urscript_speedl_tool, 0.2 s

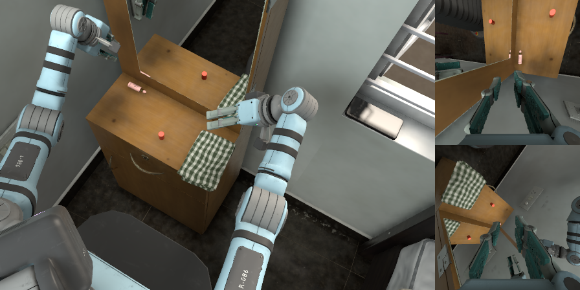R 53 913 482, -68 70 19, -73 -63 -27, 30. L -243 959 722, 21 91 37, -43 42 -80, 26. Camera 1226, 5 91 41, 100 -5 0

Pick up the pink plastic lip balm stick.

speedl(in_tool([0.032, -0.058, 0.062, 0.00, 0.00, 0.00]), a=5) # right
rq_move(191) # right
speedl(in_tool([-0.001, 0.036, 0.081, 0.00, 0.00, 0.00]), a=5) # left
rq_move(199) # left
